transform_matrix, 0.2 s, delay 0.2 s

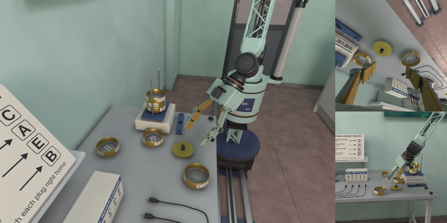R 812 -329 150, 35 -49 -80, 80 60 -2, 113. Base. Camera 1485 -329 701, -82 -16 -55, -19 98 0
matrix: -0.492 0.796 0.352 0.812 0.631 0.605 -0.487 -0.329 -0.600 -0.018 -0.800 0.150; gripper: 0.113
base: 0.000 0.000 0.000

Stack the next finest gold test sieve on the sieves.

matrix: -0.591 0.660 0.464 0.887 0.521 0.752 -0.404 -0.284 -0.615 0.003 -0.788 0.111; gripper: 0.126
